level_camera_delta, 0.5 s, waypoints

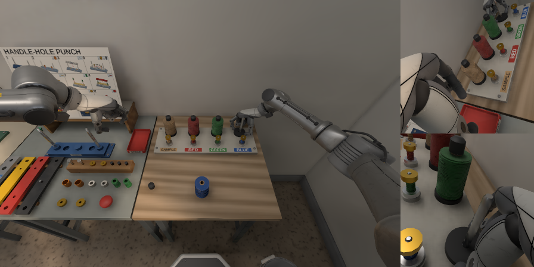R 197 624 569, -19 94 -27, -82 0 58, 33, tips 14 16 125, 16 83 125, 7 49 68, -11 47 60. L -301 427 413, 0 100 0, -71 0 -71, 24, tips 15 -23 122, 17 -79 124, 7 -47 80, -11 -43 71. Base. Head 0 48. Camera 650, 0 75 67, 100 0 0

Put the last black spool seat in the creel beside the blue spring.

R500496500500500500506t499495504i500505505m500500502r500500502 L500500500500500500501t500501500i500500500m500500500r500500500 B500500500
